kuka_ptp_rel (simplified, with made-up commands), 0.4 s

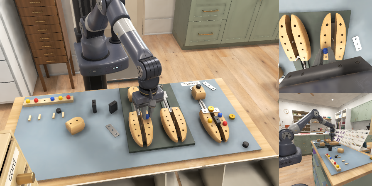R joints -10 57 50 0 72 4, 656 100 83, 0 0 -100, 10 -99 0, 17. Torso joints 541. Base. Camera 1285 -153 766, -72 25 -64, 32 95 1

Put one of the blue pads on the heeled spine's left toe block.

PTP_REL {A1 0.00, A2 0.51, A3 0.63, A4 0.00, A5 -1.16, A6 0.00}
GRIP(10.4)
